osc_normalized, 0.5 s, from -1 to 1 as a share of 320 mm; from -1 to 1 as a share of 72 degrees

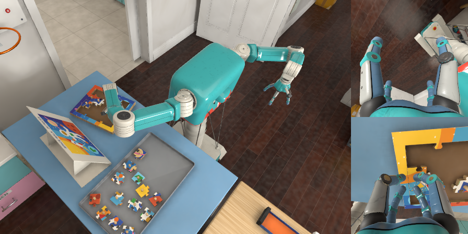R -298 -443 76, -2 0 -100, -83 56 1, 26, tips 0 -20 123, 20 0 123, 0 20 123, -20 0 123. L 368 205 211, 0 0 -100, 0 -100 0, 126, tips 0 73 123, 73 0 123, 0 -73 123, -73 0 123. Base. Camera 482 -904 1277, -34 46 -82, 76 65 5

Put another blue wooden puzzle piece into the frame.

[0.375, -0.091, -0.004, 0.000, 0.000, 0.000, 0.58, 0.000, 0.000, 0.000, 0.000, 0.000, 0.000, 0.000, 0.000, 0.000, 0.000, 0.000, 0.000, 0.000, 0.000, 0.000, 0.000, 0.000, 0.000, -1.00, 0.000, 0.000, 0.000, 0.000, 0.000, 0.000, 0.000, 0.000, 0.000, 0.000, 0.000, 0.000, 0.000, 0.000, 0.000]
